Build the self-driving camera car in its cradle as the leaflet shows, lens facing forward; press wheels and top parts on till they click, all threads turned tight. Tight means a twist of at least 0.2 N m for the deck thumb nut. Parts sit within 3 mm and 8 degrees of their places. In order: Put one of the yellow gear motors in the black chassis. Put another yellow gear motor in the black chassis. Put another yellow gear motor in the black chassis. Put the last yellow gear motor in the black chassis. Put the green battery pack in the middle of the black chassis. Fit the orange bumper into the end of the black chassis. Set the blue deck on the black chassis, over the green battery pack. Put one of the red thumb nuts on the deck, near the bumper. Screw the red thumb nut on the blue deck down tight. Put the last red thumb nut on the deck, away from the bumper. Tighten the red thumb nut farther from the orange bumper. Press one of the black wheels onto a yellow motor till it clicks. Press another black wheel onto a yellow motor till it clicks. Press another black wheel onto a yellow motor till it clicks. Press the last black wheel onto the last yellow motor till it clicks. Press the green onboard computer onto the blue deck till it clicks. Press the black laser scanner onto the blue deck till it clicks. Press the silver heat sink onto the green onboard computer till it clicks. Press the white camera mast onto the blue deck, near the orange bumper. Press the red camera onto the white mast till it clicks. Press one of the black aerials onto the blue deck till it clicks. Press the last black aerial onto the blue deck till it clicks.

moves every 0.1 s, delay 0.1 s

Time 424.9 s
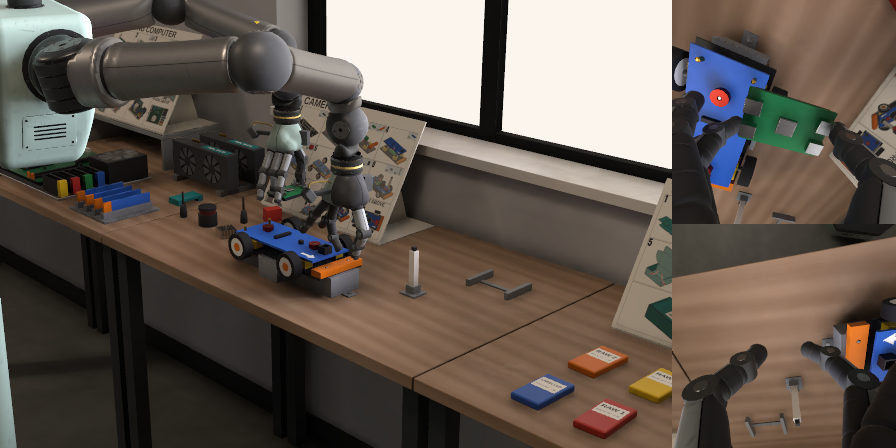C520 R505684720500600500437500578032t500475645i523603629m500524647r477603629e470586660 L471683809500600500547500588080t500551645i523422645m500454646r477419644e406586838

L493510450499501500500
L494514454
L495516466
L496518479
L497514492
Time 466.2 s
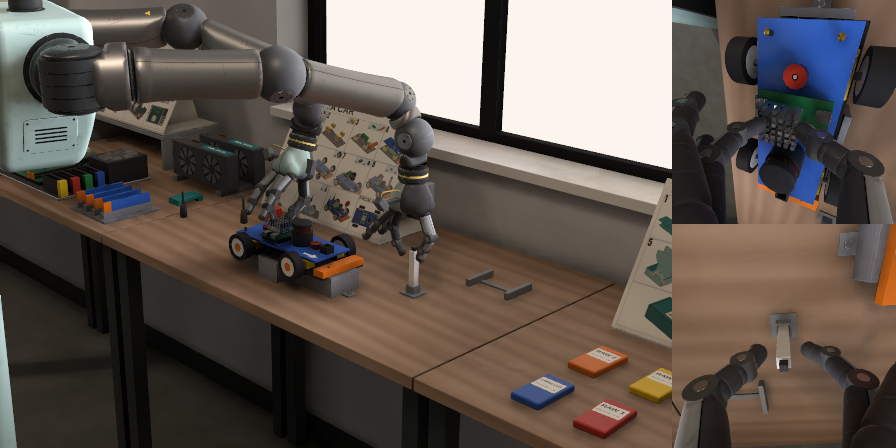C520 R537697750500600500430500571032t500475645i523603629m500524647r477603629e473601715 L470692786474594477566535566026t500518642i523422645m500475648r477423645e417595814

hold
L497503500
L497507499500499499500
hold
hold
hold
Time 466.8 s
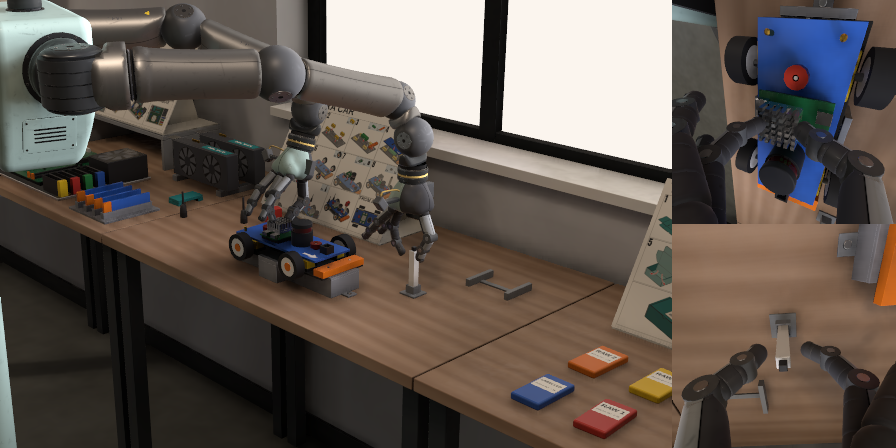C520 R537696750500600500430500571032t500475645i523603629m500524647r477603629e473601715 L469692786475594476566535567026t500518642i523422645m500475648r477423645e417596815

hold
L498501499
L498497499
hold
hold
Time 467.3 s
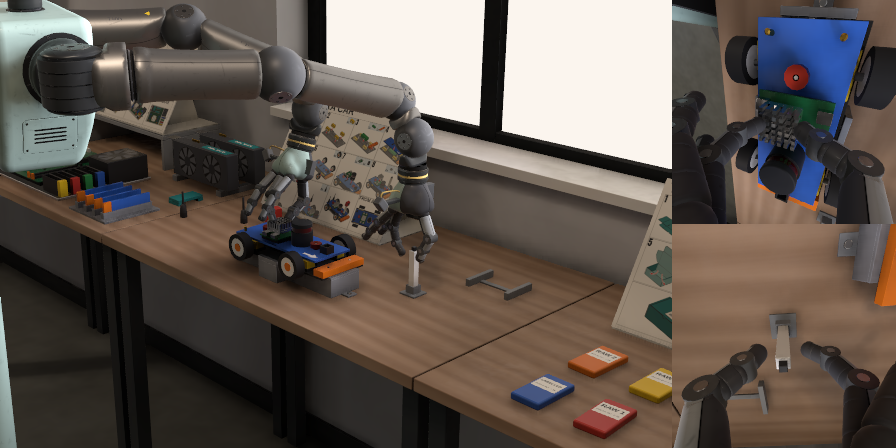C520 R537697750500600500430500571032t500475645i523603629m500524647r477603629e473601715 L469692786474594476566535567026t500518642i523422645m500475648r477423645e417595814

L497498501m500550467
hold
hold
L497501501
L496503502500501500500
